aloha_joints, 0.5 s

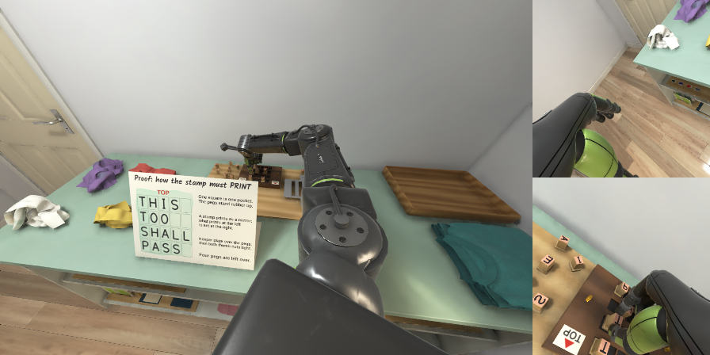R joints 81 72 -103 67 57 -58 82, 479 -651 75, 0 1 -100, 36 -93 -1, 4, tips 15 34 124, 16 60 125, 7 45 63, -10 43 56, -22 42 51. L joints 90 52 -56 101 69 -97 41, 525 267 374, 0 0 -100, -100 0 0, 96, tips 15 12 123, 21 -106 124, 4 -106 125, -13 -107 122, -28 -104 102. Torso joints 461. Base. Head -60 40. Camera 65 -75 619, 38 -66 -65, -87 -50 0
[1.563, 0.911, -0.976, 1.760, 1.204, -1.686, 0.710, 1.00, 0.015, 0.012, 0.123, 0.021, -0.106, 0.124, 0.004, -0.106, 0.125, -0.013, -0.107, 0.122, -0.028, -0.104, 0.102, 1.412, 1.255, -1.799, 1.177, 0.988, -1.005, 1.433, 0.04, 0.015, 0.034, 0.124, 0.016, 0.060, 0.125, 0.007, 0.045, 0.063, -0.010, 0.043, 0.056, -0.022, 0.042, 0.051, 0.461, 0.000, 0.000, 0.000, -1.052, 0.701]

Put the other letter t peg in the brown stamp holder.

[1.563, 0.911, -0.976, 1.760, 1.204, -1.686, 0.710, 1.00, 0.015, 0.012, 0.123, 0.021, -0.106, 0.124, 0.004, -0.106, 0.125, -0.013, -0.107, 0.122, -0.028, -0.104, 0.102, 1.386, 1.241, -1.802, 1.162, 0.975, -0.985, 1.463, 0.00, 0.016, 0.043, 0.121, 0.017, 0.051, 0.122, 0.007, 0.045, 0.062, -0.010, 0.043, 0.056, -0.022, 0.042, 0.051, 0.461, 0.000, 0.000, 0.000, -1.050, 0.700]
